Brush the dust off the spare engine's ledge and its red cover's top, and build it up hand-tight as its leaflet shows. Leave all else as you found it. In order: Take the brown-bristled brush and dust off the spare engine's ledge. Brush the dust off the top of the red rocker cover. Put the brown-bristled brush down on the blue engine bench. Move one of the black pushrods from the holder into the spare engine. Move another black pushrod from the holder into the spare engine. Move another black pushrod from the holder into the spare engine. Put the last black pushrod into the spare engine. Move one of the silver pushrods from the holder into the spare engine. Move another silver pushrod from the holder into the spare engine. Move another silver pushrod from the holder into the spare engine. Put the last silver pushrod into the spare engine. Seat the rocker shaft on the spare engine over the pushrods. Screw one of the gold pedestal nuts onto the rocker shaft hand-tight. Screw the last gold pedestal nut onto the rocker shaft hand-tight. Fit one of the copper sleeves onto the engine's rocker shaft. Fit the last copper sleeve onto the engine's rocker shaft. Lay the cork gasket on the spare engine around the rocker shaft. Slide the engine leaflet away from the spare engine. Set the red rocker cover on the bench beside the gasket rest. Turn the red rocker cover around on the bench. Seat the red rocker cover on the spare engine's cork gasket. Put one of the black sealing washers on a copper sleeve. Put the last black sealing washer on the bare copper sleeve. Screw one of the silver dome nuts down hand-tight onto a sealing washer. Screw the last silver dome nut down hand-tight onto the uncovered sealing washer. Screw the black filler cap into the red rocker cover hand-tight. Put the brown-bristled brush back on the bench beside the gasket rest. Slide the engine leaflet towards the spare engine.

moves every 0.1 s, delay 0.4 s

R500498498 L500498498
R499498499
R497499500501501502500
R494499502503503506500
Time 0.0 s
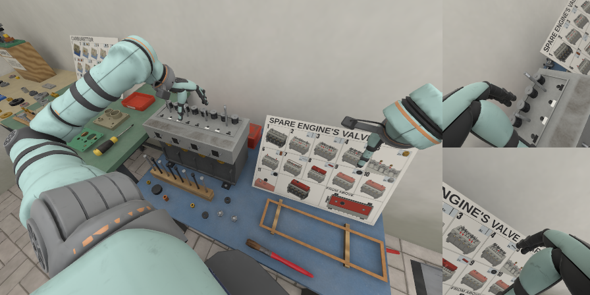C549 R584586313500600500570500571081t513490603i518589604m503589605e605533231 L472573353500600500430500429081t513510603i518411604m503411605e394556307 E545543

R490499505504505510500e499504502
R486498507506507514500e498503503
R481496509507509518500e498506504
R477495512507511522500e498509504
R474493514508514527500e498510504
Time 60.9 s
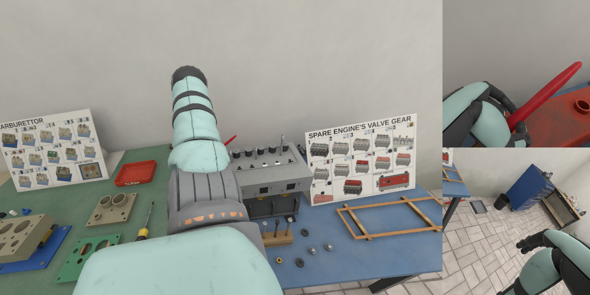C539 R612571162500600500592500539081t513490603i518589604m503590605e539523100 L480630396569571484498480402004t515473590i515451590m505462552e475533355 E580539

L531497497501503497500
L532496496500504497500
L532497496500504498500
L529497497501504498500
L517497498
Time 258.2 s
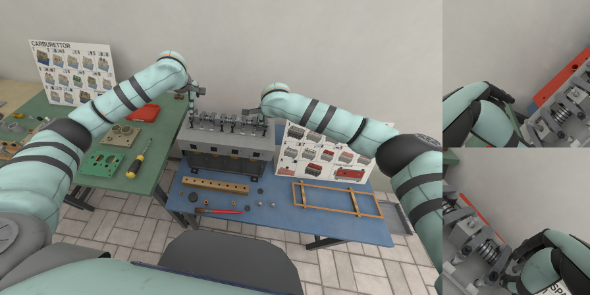C554 R538614363499600500516500599019t513523604i518554605m503555605e591566290 L475597371500600500484500401059t513510603i513413605m505463562e410570306 E509551

R517469490500498500500t500493500i500508500m500507500 L486536463499496501500t500487500i500513500
R530476482500497500500 L489540467499496501500t500489500i500511500
R538480475500497500500 L491542469499496500500t500491500i500505500
R540481472500496500500 L492543471499496500500t500501500i500502500
R539481469499496500500 L492545473500495501500t500497499i500508499m500500499
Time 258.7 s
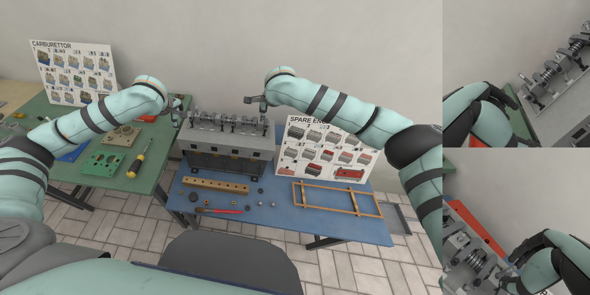C553 R539600363500600500516500599025t513521604i518558606m503558605e593559291 L463603351501600501490501401034t513493605i513430605m505463562e394572294 E509551

R537481468499496500500 L492546475500495501500t500498500i500501500m501500500
R536482468499496500500 L493547478500496500500t500496499i500503499
R536481468499496500500 L494548480500496500500t500498500i500498500m500500501
R536481469499496500500 L496549481500496500500
R538482469498496499500 L497549482500496500500e507519483
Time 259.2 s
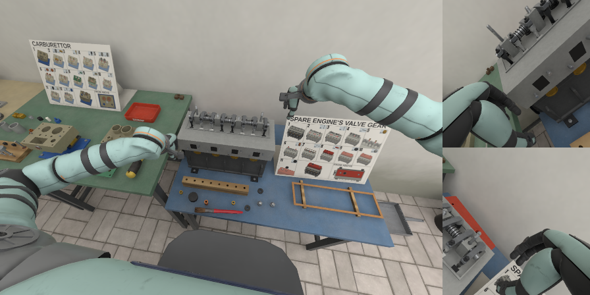C553 R557589350499600501510499600036t512515604i518564606m503563605e613553278 L457628335500600500498500400019t513484605i513441605m505463562e388583280 E509551

R538482470499497499500 L497549485500496500500e509518486
R538481470499497500500 L497547487500496500500e511518487
R537482470499496500500 L498537490i500499500e510514491
R536483472499496500500 L499526494501499500500e508509495
R528487477 L499513497
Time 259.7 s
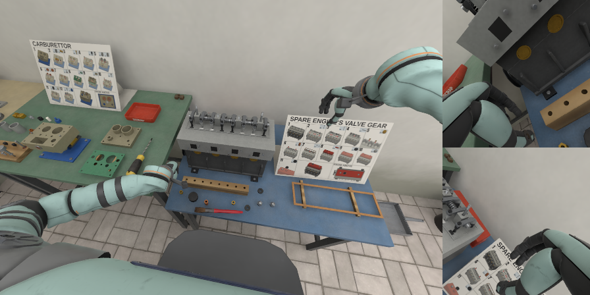C553 R577579333500600501502499600036t512515604i518564606m503563605e629544256 L454656325500600500506500400015t513480604i513442605m505463563e390595268 E509551

R519491484 L499503499
R510495492
hold
R500499499
hold
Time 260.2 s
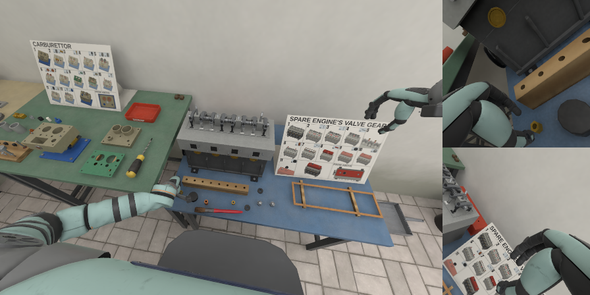C553 R596570319500600501496499600036t512515604i518564606m503563605e634531231 L453675321500600500510500401016t513480604i513441605m505463563e395602264 E509551

hold
hold
L499499500
hold
L499499500
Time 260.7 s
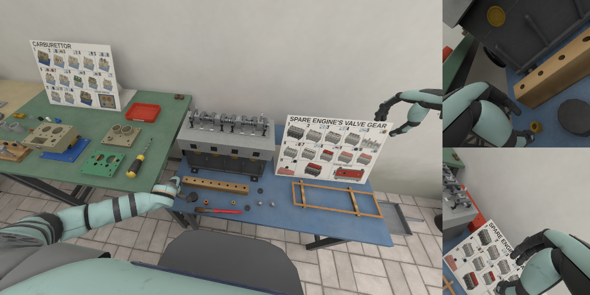C553 R599570316500600500496500600036t512515604i518564606m503563605e634528227 L453675321500600500510500401016t513480604i513441605m505463563e395602264 E509551

R499499499
hold
hold
R499498499 L500509499500498499500
R499498499 L501518498500497499500
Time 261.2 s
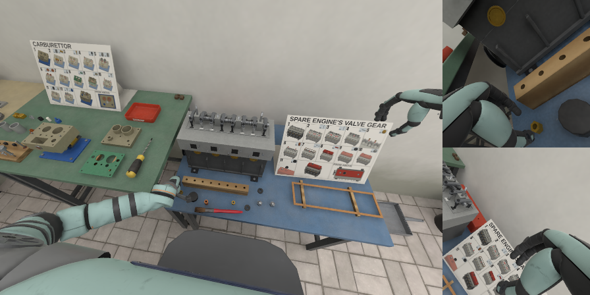C553 R599570317500600500496500600036t512515604i518564606m503563605e634528227 L453675321500600500510500401016t513480604i513441605m505463563e395602264 E509551

L501518498500498500500
L500513499
L499506500
hold
hold
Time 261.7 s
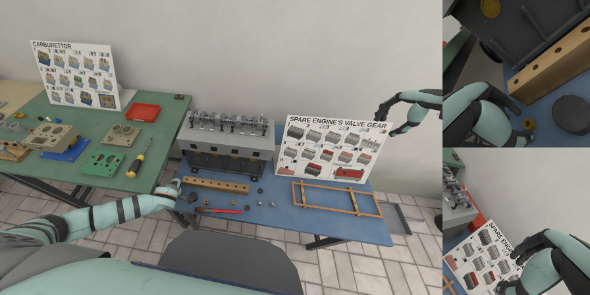C553 R599569316500600500496500600036t512515604i518564606m503563605e634528227 L453680321500600500513500401016t513480604i513441605m505463563e397604263 E509551

Lt500498500i500501500
L500499499t500492500i500507500
Lt500490500i500511500
Lt500498500i500504500
Lt500495499i500505499m500500499
Lt500491497i501508497m500500497
L499496499t501489497i501510497
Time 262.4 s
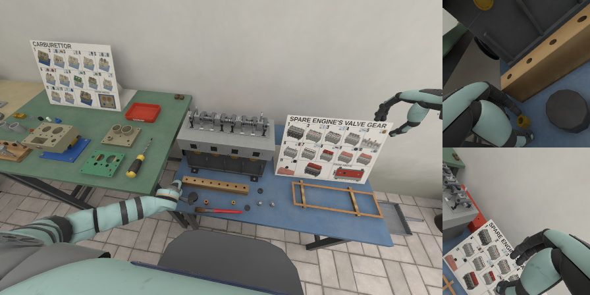C553 R599569316500600500496500600036t512515604i518564606m503563605e634528227 L453683321500600500513500401013t513478604i513442605m505463563e399605263 E509551

L500485500m500500497
L501473500500499500500m500500497e491492502
L504461502e491491504
L508453505500498500500m500500497e494493505
L511451506500497500500e500497507
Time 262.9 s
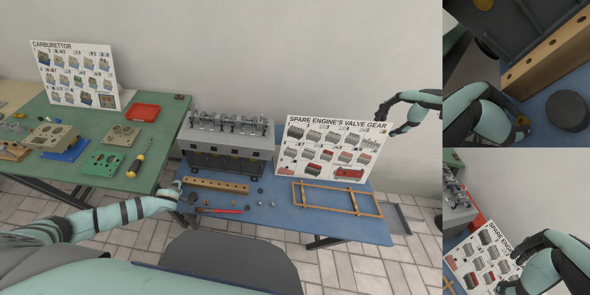C553 R599569316500600500496500600036t512515604i518564606m503563605e634528227 L453683321500600500513500401003t513472604i513449605m505463560e398605263 E509551

L513451507500497500500e505501509
L515451508500497500500m500500498e511504511
L517451510500497500500e517507514
L519451511500496500500e525510517
L521453512500496501500m500500498e532512520
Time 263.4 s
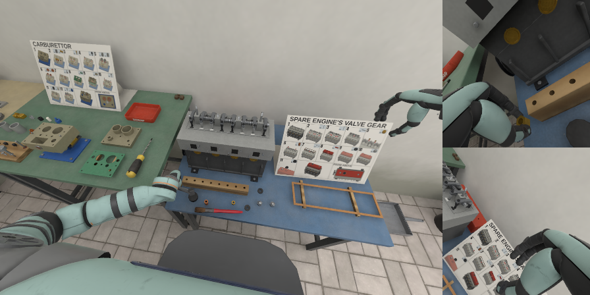C553 R599569316500600500496500600036t512515604i518564606m503563605e634528227 L456661323501600500516500401003t513472604i513449605m505463557e395602265 E509551

L524456515500497501500e540512522
L527458518500497500500e547510524
L528461522500496500500e550506526
L527464525500496500500
L525466529500497500500
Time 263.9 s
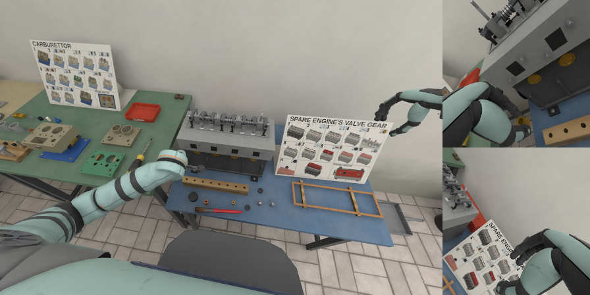C553 R599569316500600500496500600036t512515604i518564606m503563605e634528227 L466635328501600500523500403003t513472604i513449605m505463554e405606273 E509551

L522468533501497501500
L519471537501497501500e530476533
L518474539501496500500e521469535
L518481542501496499500
L518490542501497499500
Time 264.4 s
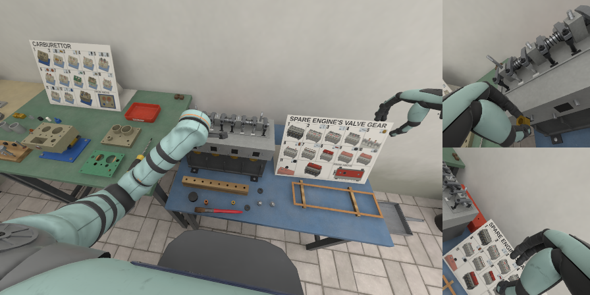C553 R599569316500600500496500600036t512515604i518564606m503563605e634528227 L481614342501600499529499404003t513472604i513449605m505463553e432607286 E509551

L515497533
L510502522
L503502511
hold
hold
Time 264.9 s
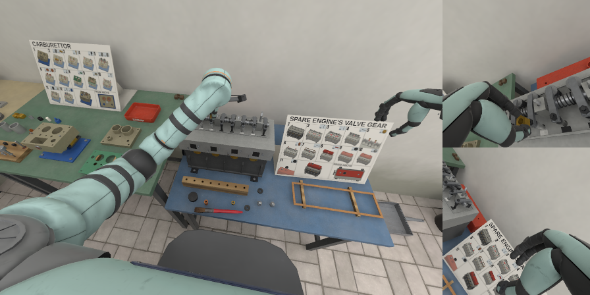C553 R599569316500600500496500600036t512515604i518564606m503563605e634528227 L493603364500600498535498406003t513472604i513449605m505463553e446591304 E509551

hold
hold
hold
hold
L498500499
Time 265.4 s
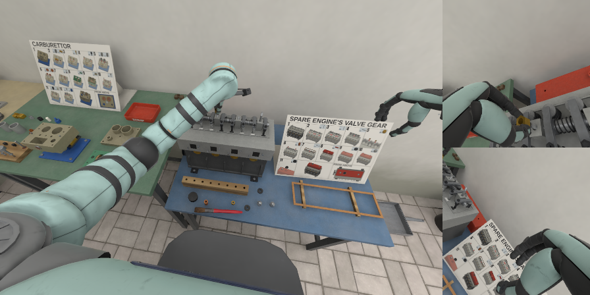C553 R599569316500600500496500600036t512515604i518564606m503563605e634528227 L496604370500600500536499407003t513472604i513449605m505463553e447586307 E509551

hold
hold
hold
L500502499500500501500
L501506499
L500507498
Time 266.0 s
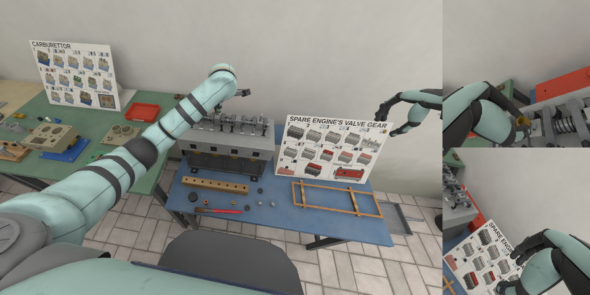C553 R599569316500600500496500600036t512515604i518564606m503563605e634528227 L496605371501600500536500407003t513472604i513449605m505463553e447587307 E509551

L499505499
L499502499
hold
hold
hold
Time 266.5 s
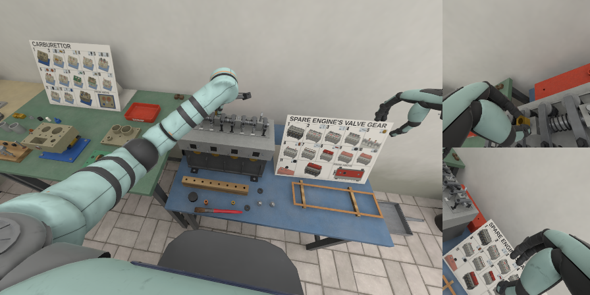C553 R599569316500600500496500600036t512515604i518564606m503563605e633528227 L496608370500600500536500407003t513472604i513449605m505463553e447587307 E509551

hold
hold
hold
hold
L499498498500523500500t501487496i502513496m500499500
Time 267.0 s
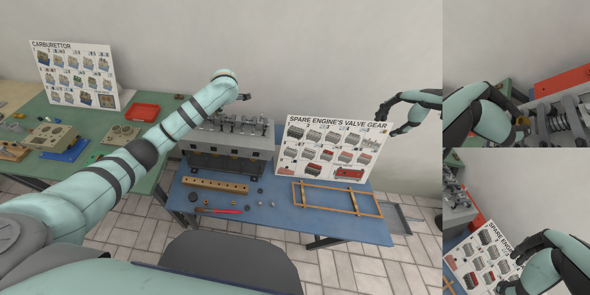C553 R599569316500600500496500600036t512515604i518564606m503563605e634528227 L497608370500600500536500407003t513472604i513449605m505463553e447587306 E509551

L499498498500546500500t501486495i502514495
L498499498500554499500t502486495i503516494
L498498498499555499500
L499498498499554499500
L499498498500554499500t501487496
L499498498500555499500
L499498498499555499500
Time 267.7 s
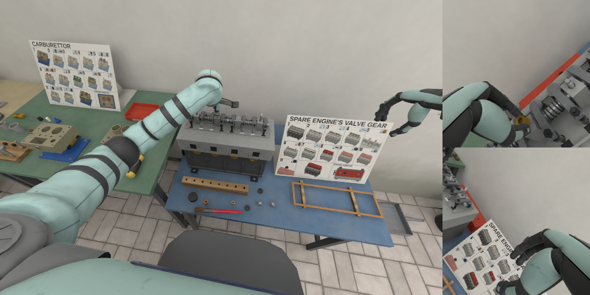C553 R599569316500600500496500600036t512515604i518564606m503563605e634528226 L497609370499600500481500402003t513470604i513448605m505462553e433585307 E509551

L499499498499554499500
L500499498500550499500
L500498497500531499500t504487495
L500498497500511500500
hold
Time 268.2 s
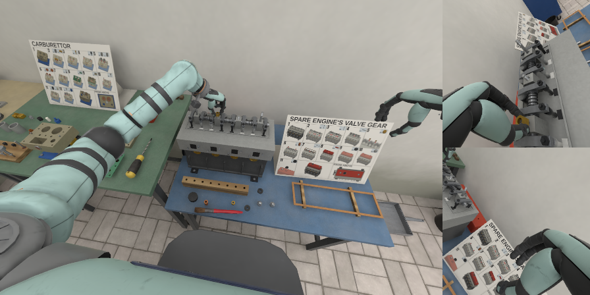C553 R599569316500600500496500600036t512515604i518564606m503563605e634528226 L496609370499600500405499467003t511470604i513448605m505462553e428578310 E509551

Lt505484495i502514495
Lt503488496i501511496
L499500498t501496499i500504499
L499501498500495500500t500501500i501500500
L499501499500476501500t500501500i500499500
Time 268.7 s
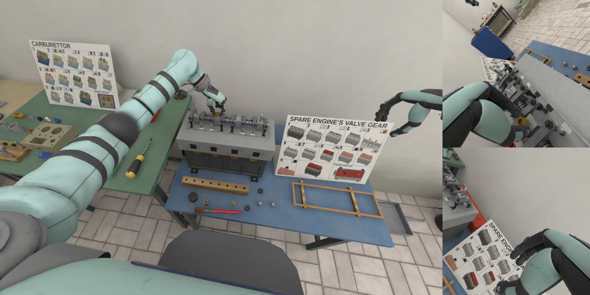C553 R599569316500600500496500600036t512515604i518564606m503563605e634528226 L497609370500600500401500516003t511472604i514450605m505462553e437572314 E509551

L498501499500456501500t500502500i500498500
L498500499501447500500t501502500i500497500e471519486
L499499499501446499500t501502500
L499499499501446499500i500499500
L499499499501446499500
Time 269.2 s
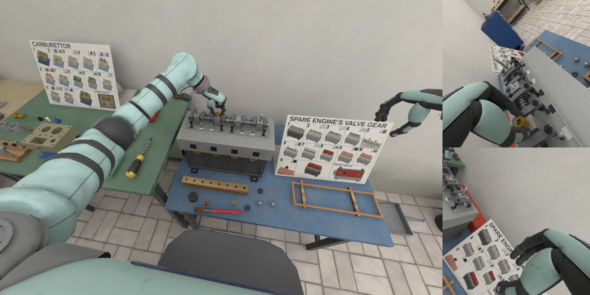C553 R599569316500600500496500600036t512515604i518564606m503563605e633528226 L496609370498600500400498490006t510474604i514448605m505462553e434574313 E509551

L500498499501447499500e518509499
L500497499501446500500t501497500i499499500m500501509
L500498499501446501500t502496499i500503499
L500498499501450501500t502490497i501510497m500501506
L499498498501469501500t502485495i502516495m500500499
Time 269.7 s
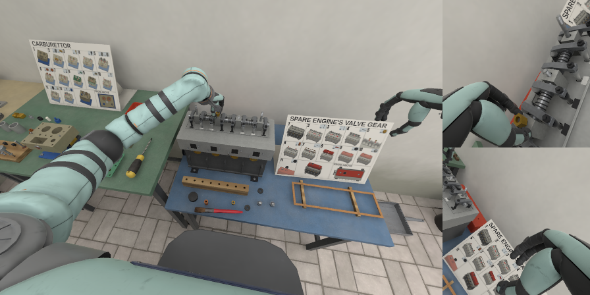C553 R599569316500600500496500600036t512515604i518564606m503563605e634528227 L497610370500600499458499409010t511476604i513445605m505462553e426581308 E509551

L499498498501493501500t502482494i503517494
L499498499500521501500m500500497
L498499499499544501500m500500497
L498499498499553500500i501516494
L499499498499555500500i501517493m500500497
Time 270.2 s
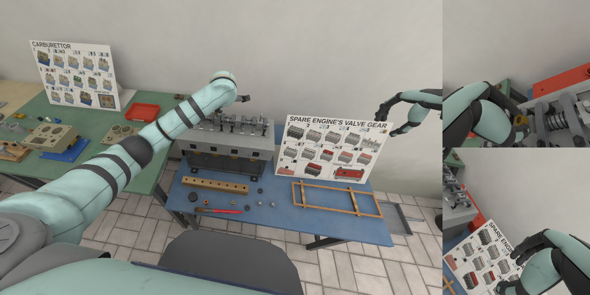C553 R599570316500600500496500600036t512515604i518564606m503563605e633528227 L496609370500600500534500406002t512471603i513448604m505463560e443585308 E509551

L500499499499555500500t503485494
L499499499499555499500
L499498499499554498500m500499498
L499498499500554499500
L500498499500554499500
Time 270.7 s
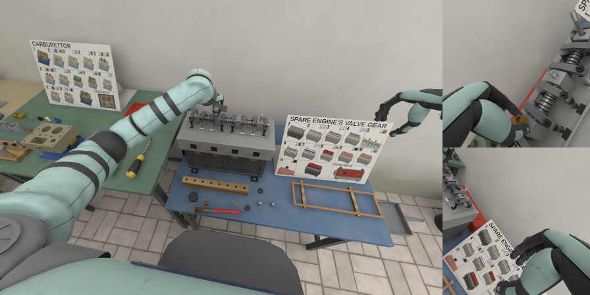C553 R599569316500600500496500600036t512515604i518564606m503563605e634528227 L497610370498600500452499412002t512470603i513448605m505463556e428581308 E509551

L500498498500550499500t502488496i502513496
L500498497500531499500t501496499i501504499
L500498497500511500500t500500499i500499500m500500501
Lt500500499i500498500
Lt500500499i500497500
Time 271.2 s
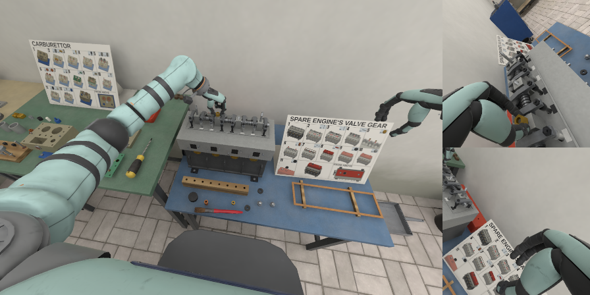C553 R599569316500600500496500600036t512515604i518564606m503563605e634528226 L497609370499600500400499497002t513470604i513448604m506462553e431575312 E509551

Lt501500500
L499499500500496500500
L499499500500476500500i500501500
L499499499500456501500
L498498498500448500500e471515487
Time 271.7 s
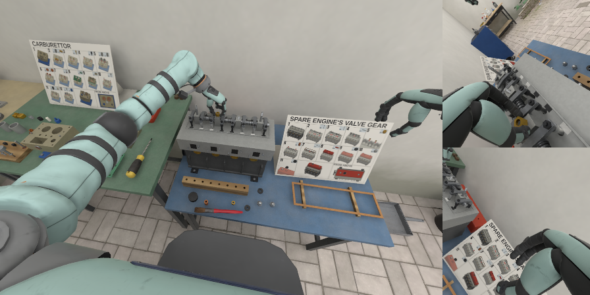C553 R599569316500600500496500600036t512515604i518564606m503563605e634528226 L497609370500600500401500516007t512473603i513446605m506462554e437572314 E509551

L498498498501446499500
L499499499501446499500
L500499499501447499500
L500499499501446500500
L499499500500446500500t500500501i500499500m500501508e531509502
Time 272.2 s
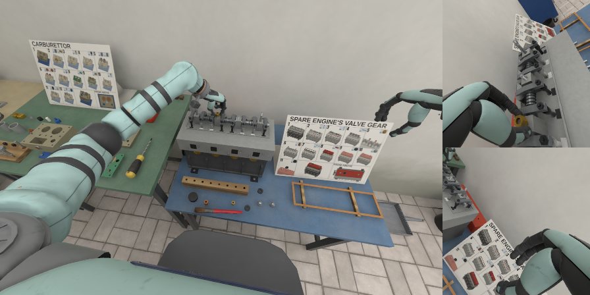C553 R599569316500600500496500600036t512515604i518564606m503563605e634528226 L497610370498600499413498451007t513474604i513445605m506462554e426577310 E509551

L499498500500446500500t500499500i500502500
L499498499501449501500t501492498i501509498m500501505
L499498498501469502500t501484495i502517495m500500498
L499499498500493502500t502482493i503518493m500500497
L499499499500521501500t502483494i503518493m500500497
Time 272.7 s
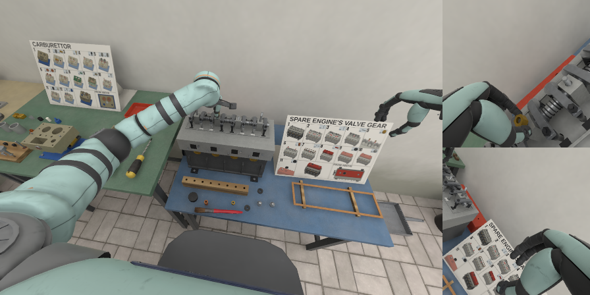C553 R599570316500600500496500600036t512515604i518564606m503563605e634528227 L497610370501600499498499400007t513474604i513445605m506463558e430581309 E509551

L498499499500544500500m500500497
L498499498499553500500
L498499498499555500500m500500497
L499499499499555500500
L499499499499554500500t501485494i503517493m500500498
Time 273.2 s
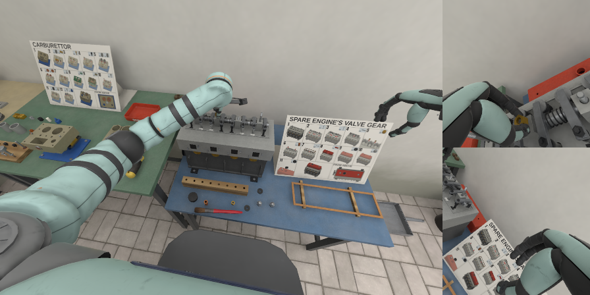C553 R599570316500600500496500600036t512515604i518564606m503563605e633528227 L497610370500600500512500401002t512470604i513448605m506464558e438582309 E509551

L499498499500554499500t502486495i503516494m500499498
L499498499499554499500t502487495i503515494
L499499499499554499500
L500498498500550499500
L500498497500531499500t502486494i502516494
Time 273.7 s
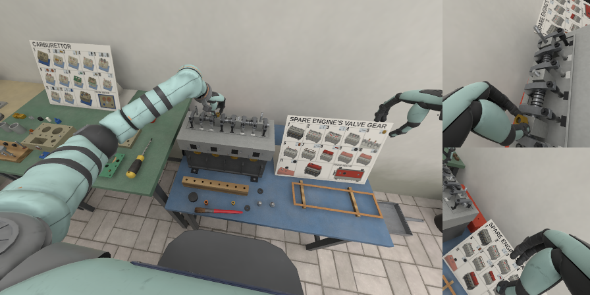C553 R599570316500600500496500600036t512515604i518564606m503563605e634528227 L497610370498600500420498439002t513470604i513448605m506464554e424577309 E509551

L500498497500511500500t503484494i502517494
Lt503482493
hold
L499498498500500500500t504483494
hold
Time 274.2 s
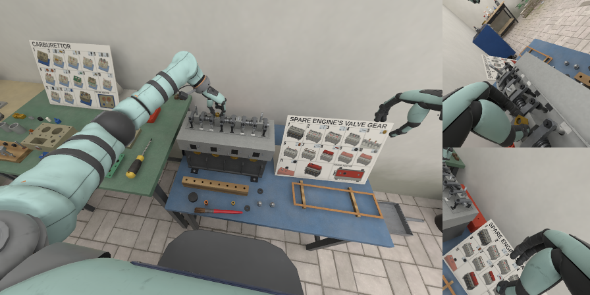C553 R599570316500600500496500600036t512515604i518564606m503563605e634528226 L496610370500600500401500515003t512471604i513449604m506463553e436571314 E509551

hold
hold
Lt503485495i502513495
Lt501494498i501506498
L499498499t500501500i500499500
Li500499500
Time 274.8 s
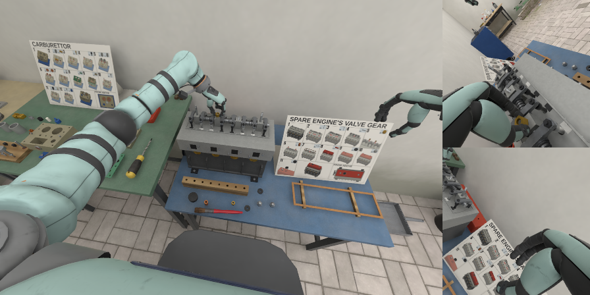C553 R599570316500600500496500600036t512515604i518564606m503563605e634528226 L497610370500600500401500516003t512471604i513449605m506463553e437570314 E509551

Lt500502500i500498500
Lt500502500i500498500
Li500498500
Li500499500
L499499499500498500500t501502500i500499500m500501504
L499499499500481500500t501502500m500500505
L499499499500459501500t501502500i500499500m499500506
L498499498501448500500m499500506
